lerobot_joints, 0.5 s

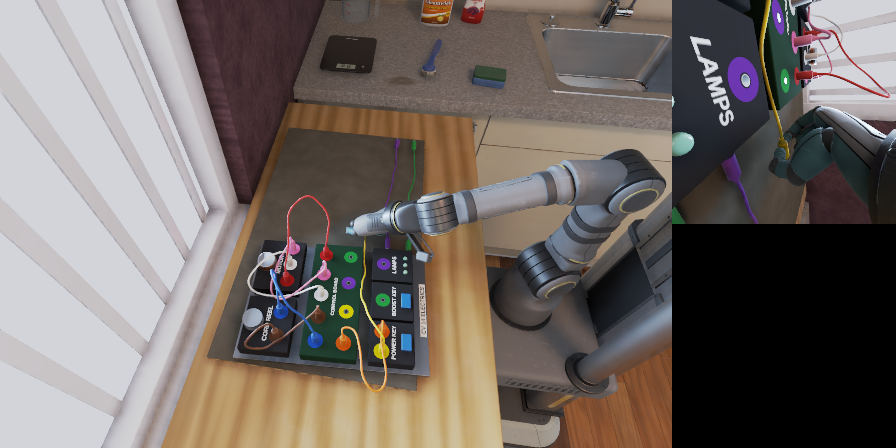R joints -21 -13 -8 117 -46 43 14, 463 -14 936, 12 -56 -82, 98 20 0, 1, tips 15 29 90, 15 48 92, 5 37 53. Torso joints 358. Base. Camera 448 507 1623, 9 -61 -79, -99 -14 -1
{"j1.pos": -21.3, "j2.pos": -12.9, "j3.pos": -8.2, "j4.pos": 117.2, "j5.pos": -46.3, "j6.pos": 42.9, "j7.pos": 14.5, "grip.pos": 2, "thumb_x.pos": 14.8, "thumb_y.pos": 28.8, "thumb_z.pos": 89.8, "index_x.pos": 15.4, "index_y.pos": 48.4, "index_z.pos": 91.5, "middle_x.pos": 5.5, "middle_y.pos": 36.9, "middle_z.pos": 53.4, "t1.pos": 358.1, "forward.pos": 0.0, "left.pos": 0.0, "turn_left.pos": 0.0}

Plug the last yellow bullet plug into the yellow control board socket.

{"j1.pos": -21.8, "j2.pos": -14.4, "j3.pos": -9.0, "j4.pos": 113.4, "j5.pos": -39.6, "j6.pos": 45.2, "j7.pos": 15.9, "grip.pos": 0, "thumb_x.pos": 15.2, "thumb_y.pos": 33.4, "thumb_z.pos": 88.0, "index_x.pos": 16.4, "index_y.pos": 43.1, "index_z.pos": 88.9, "middle_x.pos": 5.5, "middle_y.pos": 37.4, "middle_z.pos": 52.9, "t1.pos": 358.1, "forward.pos": 0.0, "left.pos": 0.0, "turn_left.pos": 0.0}
